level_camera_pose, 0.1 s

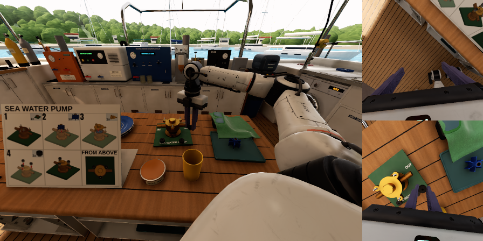R 47 346 487, 0 100 1, 78 0 -62, 25. L -468 286 0, 0 100 0, 69 0 72, 128. Base. Head -46 33. Camera 446, 0 54 84, 100 0 0
R512587372500600501578500438025 L383572250500600500569500572128 B500500500 E500500

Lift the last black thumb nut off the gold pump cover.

R512597371500600501559501419000
